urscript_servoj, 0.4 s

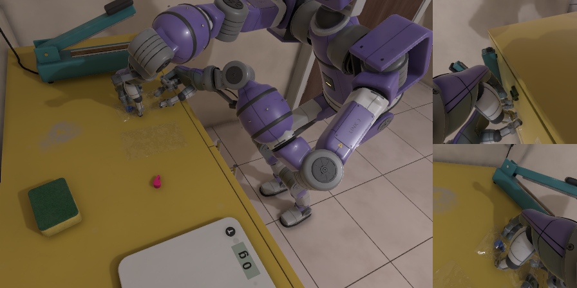R joints 140 -12 -102 26 -109 105 -74, 698 -48 14, -1 -1 -100, 27 -96 1, 47, tips 13 14 124, 23 76 125, 6 76 125, -10 40 65. L joints 95 26 -53 117 30 -58 -41, 622 -42 27, 90 -3 -43, 3 100 0, 22, tips 15 -18 124, 15 -66 125, 6 -44 71, -10 -40 63. Torso joints 185. Camera 781 569 488, -34 -61 -71, -90 43 7
servoj([2.4354, -0.2051, -1.7811, 0.4535, -1.9075, 1.8294, -1.2902]) # right
rq_move(129) # right
set_thumb([0.013, 0.014, 0.124]) # right
set_index([0.023, 0.076, 0.125]) # right
set_middle([0.006, 0.076, 0.125]) # right
set_ring([-0.010, 0.040, 0.065]) # right
servoj([1.6510, 0.4500, -0.9290, 2.0360, 0.5265, -1.0182, -0.7132]) # left
rq_move(198) # left
set_thumb([0.015, -0.018, 0.124]) # left
set_index([0.015, -0.066, 0.125]) # left
set_middle([0.006, -0.044, 0.071]) # left
set_ring([-0.010, -0.040, 0.063]) # left
set_torso([0.185])

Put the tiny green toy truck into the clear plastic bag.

servoj([2.4296, -0.2084, -1.7838, 0.4453, -1.9091, 1.8248, -1.2933]) # right
rq_move(134) # right
set_thumb([0.015, 0.016, 0.124]) # right
set_index([0.024, 0.078, 0.126]) # right
servoj([1.6728, 0.4531, -0.9136, 2.1190, 0.5667, -1.1307, -0.6650]) # left
rq_move(202) # left
set_thumb([0.015, -0.019, 0.125]) # left
set_index([0.015, -0.068, 0.125]) # left
set_middle([0.006, -0.043, 0.073]) # left
set_ring([-0.010, -0.040, 0.064]) # left
